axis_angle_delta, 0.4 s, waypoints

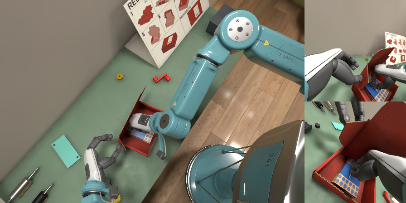R 540 3 41, -2 1 -100, 100 0 -2, 0, tips 14 45 122, 22 47 124, 5 48 124. L 591 95 127, -20 -79 -58, -96 28 -4, 26, tips 13 -27 124, 21 -68 125, 4 -68 125. Base. Camera 447 112 770, 13 -29 -95, -91 -42 0

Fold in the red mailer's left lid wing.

right position: -0.3 -0.2 -1.4; rotation: -0.39 0.92 0.06 1.1; thumb: 0.5 2.1 -1.0; index: -0.3 -1.4 -0.7; middle: 0.0 -0.6 -0.3
left position: -0.2 -2.2 -0.1; rotation: -0.03 0.09 1.00 6.0; gripper: 2.9; thumb: 0.2 0.2 0.0; index: 0.0 0.0 0.0; middle: 0.0 0.0 0.0
base: 0.0 0.0 0.0
